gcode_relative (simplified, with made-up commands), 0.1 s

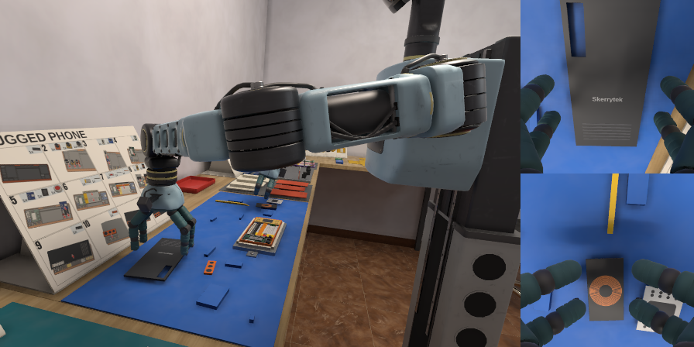R 426 -234 39, 26 3 -97, 11 -99 0, 35, tips 19 -26 110, 19 25 110, -19 26 110, -19 -26 110. L 548 191 39, -1 0 -100, 99 13 -1, 90, tips 19 53 131, 19 -53 131, -19 -53 131, -19 53 131. Base. Camera 238 708 326, 20 -96 -21, -97 -21 6

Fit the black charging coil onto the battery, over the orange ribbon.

T1 G91 G1 X-0.6 Y1.0 Z-7.3 A0.0 B0.0 C0.3 S35.2
T2 G91 G1 X0.0 Y-0.4 Z0.3 A0.0 B0.0 C0.0 S89.7
